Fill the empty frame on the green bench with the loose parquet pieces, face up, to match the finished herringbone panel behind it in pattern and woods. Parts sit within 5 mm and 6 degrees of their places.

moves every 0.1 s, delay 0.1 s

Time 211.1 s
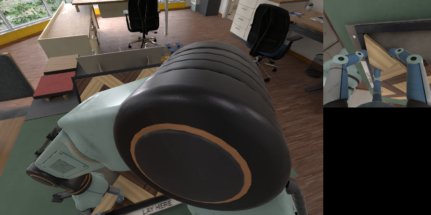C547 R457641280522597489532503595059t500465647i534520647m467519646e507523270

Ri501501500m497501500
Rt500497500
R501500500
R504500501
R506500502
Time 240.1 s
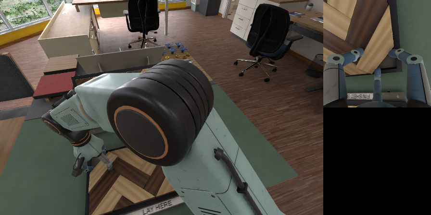C547 R443641313513599493413515547062t500456647i533520646m470518647e500534283

Rt500494500i507504500m489506500
Rt500498500m490505500
Rt500501500m493503500
Ri502501500
R502500501i502501500m497501500
R505500502m497501500
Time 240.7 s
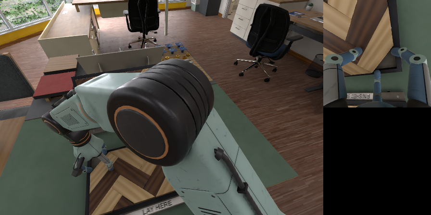C547 R443640313513599493413515547076t500453647i539523646m461523647e500534283

R504499501
R500496500
R497491499
R497487499m501500500
R499486500
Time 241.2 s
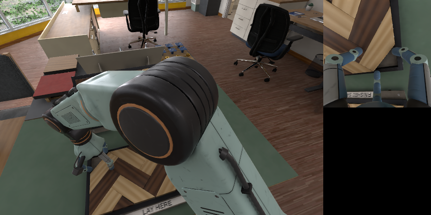C547 R444638313513599493413515547078t500453647i540524646m459524646e501533282

R500487500
R500492500
R500497500
hold
R500500500
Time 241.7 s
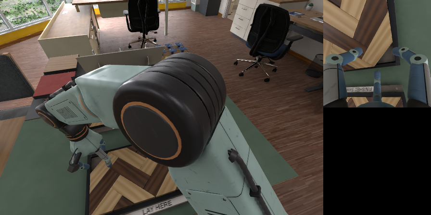C547 R443633313513599493413515547078t500453647i540524646m460524647e503531281

hold
R504499503500499500500t500505500i496497500m504497500
R510496509
R522492518501498501500t500505500i496497500m504497500
R537488528501497501500t500505500i496498500m504498500
R548489534501496501500t500502500i498499500m502499500
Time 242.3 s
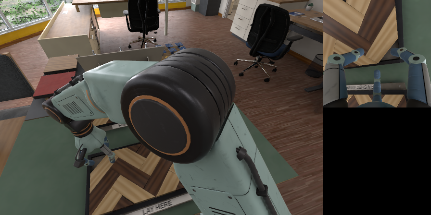C547 R449631317512599493412514546069t500458647i537521646m463521647e507529282

R554495536501496501500t500505499i494497499m506497499
R557499535501496501500t500502500i498499500m502499500
R559500534501496501500t500505499i495497499m505497499
R559500532502496501500t500499500i501500500m499500500
R560500531502495501500
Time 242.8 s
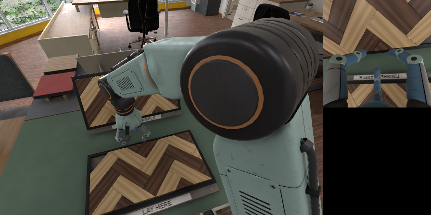C547 R478628336510599496409511539058t500463646i532519646m468519646e523522284

R560500531501495501500i502501501
R560500531501496501500
R560500531502496501500
R560500533502496500500
R558501535501496500500
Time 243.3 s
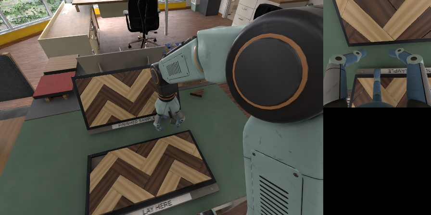C547 R511628353506600499405506531061t500462646i534519647m467519646e535520286

R557501537501495501500
R555501540501495501500
R553501543501496501500
R548501548502496501500
R543501553502496501500
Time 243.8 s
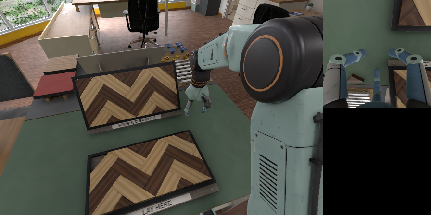C547 R542629373503600500403503523061t500462646i534519647m467519646e544525297

R534501557501496501500
R524502562501496501500
R513508561502496501500
R502519556502496501500
R495524546501497501500
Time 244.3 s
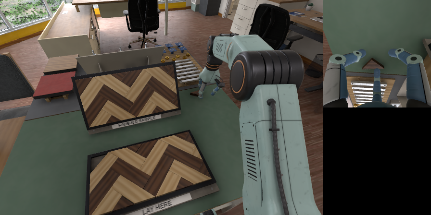C547 R558629401500600501401500517061t500462646i534519647m467519646e552548319

R493521532501498501500
R494513517
R497505507
hold
hold
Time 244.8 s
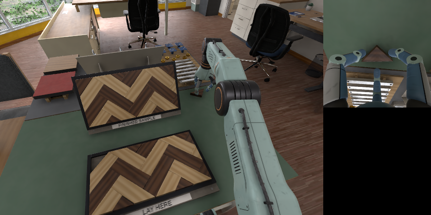C547 R557638419499600502401499512061t500462646i534519647m467519646e553574331

hold
R499500500
hold
hold
hold
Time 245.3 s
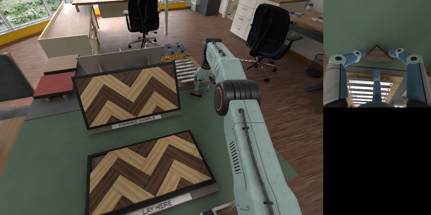C547 R557638419499600503401499512061t500462646i534519647m467519646e553574331

R500505501500499500500t500504501i495498500m504498501
R499510501500498500500
R499512501t500505500i495497500m504498500
R500511500t500506500i496497500m505498500
R500508500501500501500t500506500i496497500m505497500
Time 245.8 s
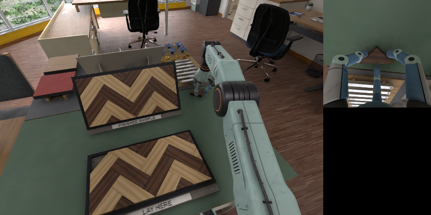C547 R557642420499600503401499511051t500466647i529517647m470517647e553575331

R500505501t500506500i496497500
R500502500500500500500t500506500i495497500m505497500
R500501500t500506500i495498500m505497500
Rt500501500i495498500m501500500
Rt500504498i496498498m505497498
R500499500t500505497i495497497m506496497
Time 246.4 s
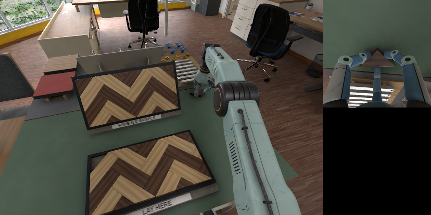C547 R557644420498600503401498511039t500474648i524514647m475514647e553575331

R500493500t500504498i496498498m506497498
R500484499m505497498
R502475492
R504469481
R504470466
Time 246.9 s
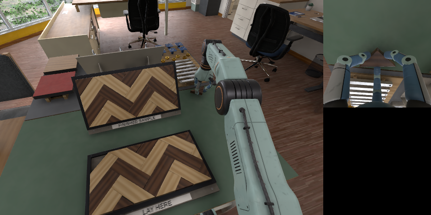C547 R557639419498600503401498511038t500474646i524514647m476514647e553570330

R503476454
R495484446500500500500t500504499i495497498
R484493440500500500500
R471498439500500500500
R461499443m506496498
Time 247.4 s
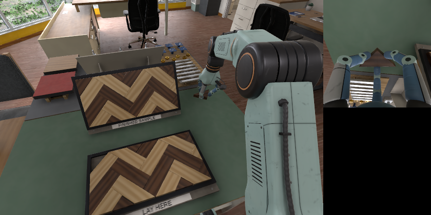C547 R555627393498600505401498511038t500474647i523513646m476514647e550535308

R453500449499504501500
R447501455499510501500
R443500460500521501500
R441500464500533501500
R439500466499540501500
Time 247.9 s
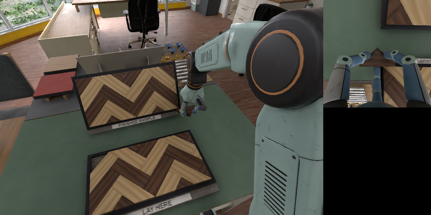C547 R528627366499600507404497528038t500474647i523513646m476514647e541520288

R438500468499543501500
R437500470500544500500
R436500471500544500500
R435500471500544501500
R435501471500545501500
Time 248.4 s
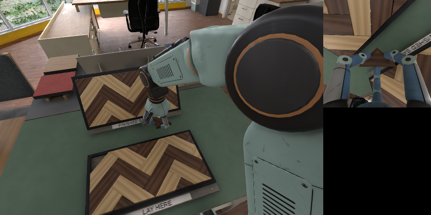C547 R495626349504600507453496588038t500474647i523513646m476514647e531519282

R436501471500545501500
R437500471500544501500
R437500469499544500500
R438501468499544500500
R442506468500543501500
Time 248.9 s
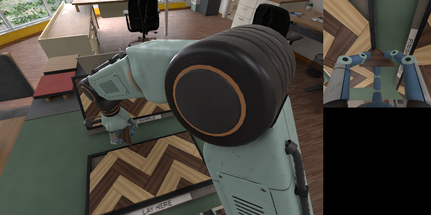C547 R460626333509600502534495594038t500474647i523513646m476514647e515525283

R450514468500540501500
R463517474499531501500
R476515483499521500500
R487509491500512500500
R495504496
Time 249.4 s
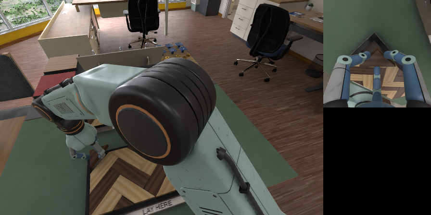C547 R437632319509600496584495555038t500474647i523513646m476514647e500534283

hold
hold
R500500501500500501500
hold
hold
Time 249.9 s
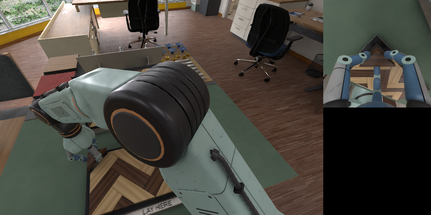C547 R435633317508600496586495551038t500474647i523513646m476514647e499534282

R500501500
R500505499
R499509499500499499500
R499511500
R500510500
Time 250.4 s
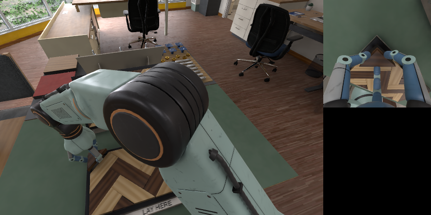C547 R435635317508600496585495552038t500474647i523513646m476514647e498535283

R501506500
hold
R501500499
R501501499
R500502500498500497500
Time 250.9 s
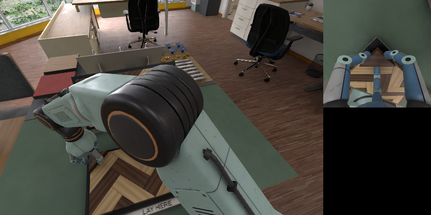C547 R435638317508600496585495552038t500474647i523513646m476514647e498536283

R499503501496500494500
R498505501496500493500
R498505501497500494500
R499503500498500496500
hold
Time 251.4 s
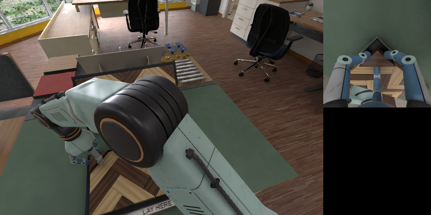C547 R435640317516598491585491552038t500474647i523513646m476514647e493542285

R500500500
hold
Rt500503499i497498499m504497498
Rt500501500i499499500m501499500
R501500500t500499500i501501500m499501500
Rt500497500i503502500m497502500
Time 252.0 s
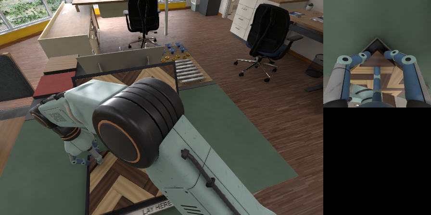C547 R435640317519598490584489552039t500474647i524513647m475514647e492543286

Rt500495500i504502500m496502500
hold
Rt500496500
hold
R500501499t500498500
R503501498t500498500
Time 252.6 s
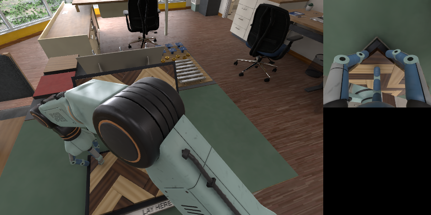C547 R435640317519598490585489552048t500469646i528515647m471516647e492543286

R506500497
R503497498
R498493501
R497489502
R498486501t500501500m501500500
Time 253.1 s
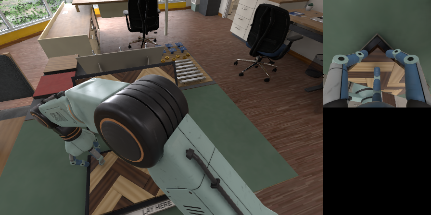C547 R436639317518598490585489552049t500467646i528515647m471516647e494541285

R499487500i500501500
R499489500
R500494500
hold
hold
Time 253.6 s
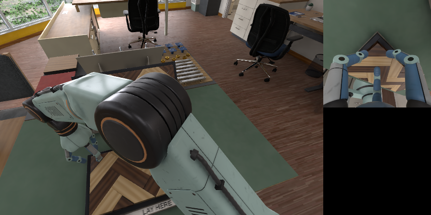C547 R436633317518598490584489552049t500468646i528516647m472516647e495540284

hold
R503495502t500488500i510506500m490506500
R508489503501500501500t500476500i521512500m479512500
R515478506501500503500t500467500i529517500m471517500
R520468508502500504500t500464500i533519500m467519499
R523465509502500504500t500473500i525514499m475514499
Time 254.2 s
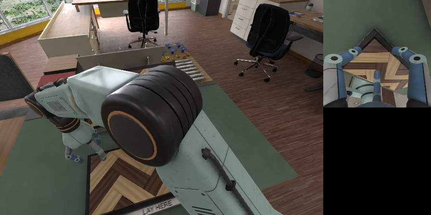C547 R439628318516598491585491552091t500445647i546527648m454527648e499535284

R525466509502500504500t500488500
R525473510502500504500t500495499m495503499
R525481510502500504500t500497499
R526491510502500505500t500497499
R525498510503500505500t500499500
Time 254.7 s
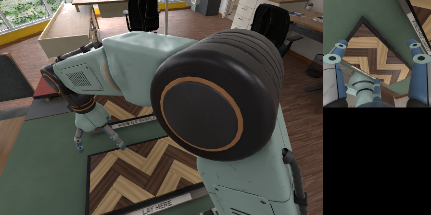C547 R452612323508600495585496552142t500418647i571541647m429541647e515523279

R523501509502500504500
R520501507502500503500
R514501506502500502500t500501500
R508501503501500501500
R504500502
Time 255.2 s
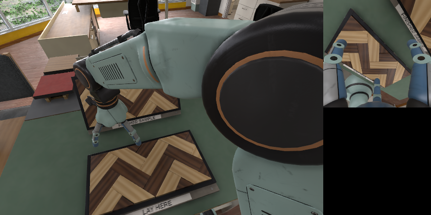C547 R463612328500600499585500552142t500418647i571541647m429541647e525518276

R501500501
hold
hold
hold
hold
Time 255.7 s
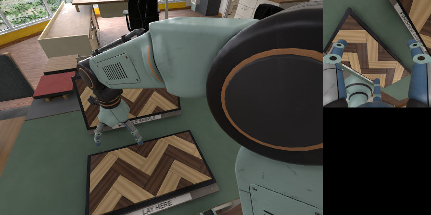C547 R465612328500600500586500552142t500418646i571541647m429541647e525517276

hold
hold
hold
hold
hold
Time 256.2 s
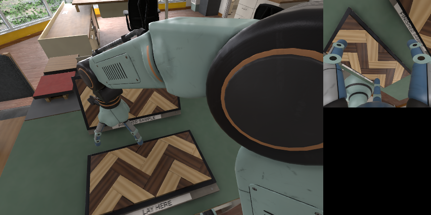C547 R465612328500600500586500552142t500418646i571541647m429541647e525517276

done
